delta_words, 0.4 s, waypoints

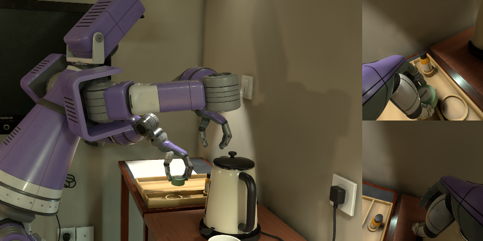R 119 309 1301, 0 100 0, 100 0 -3, 36, tips 15 21 124, 21 72 125, 4 73 125, -12 73 122. L 8 457 1386, 8 96 -27, -98 4 -18, 42, tips 15 -17 124, 21 -74 126, 4 -73 125, -12 -68 122. Base. Camera 531, 1 18 98, 100 -4 0

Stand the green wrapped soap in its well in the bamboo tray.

Rt500501500i500500500m500500500r500500500 L left 15 down 18 near 52 cw 8 close 14t501487498i500508499m500505499r500500500 B499500500
